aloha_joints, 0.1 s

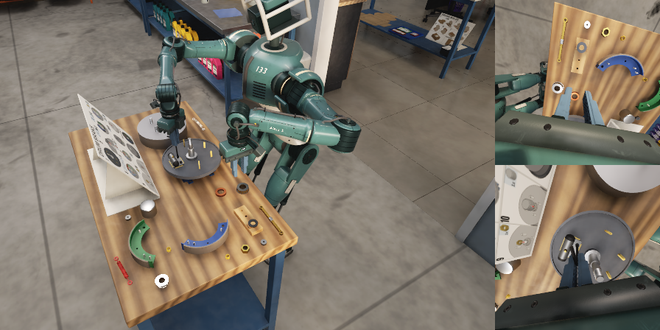R joints 102 6 -100 76 -75 84 -58, 481 32 140, -1 1 -100, -81 -59 0, 4. L joints 124 75 -109 112 104 -99 127, 383 359 207, -1 -1 -100, 100 1 -1, 22. Torso joints 386. Base. Camera 767 1065 947, -38 -64 -67, -87 50 1
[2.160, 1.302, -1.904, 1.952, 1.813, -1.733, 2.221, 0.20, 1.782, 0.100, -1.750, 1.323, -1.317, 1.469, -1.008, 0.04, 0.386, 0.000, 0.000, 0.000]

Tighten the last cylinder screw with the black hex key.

[2.160, 1.301, -1.904, 1.951, 1.813, -1.733, 2.220, 0.20, 1.798, 0.096, -1.779, 1.326, -1.297, 1.443, -0.513, 0.00, 0.386, 0.000, 0.000, 0.000]
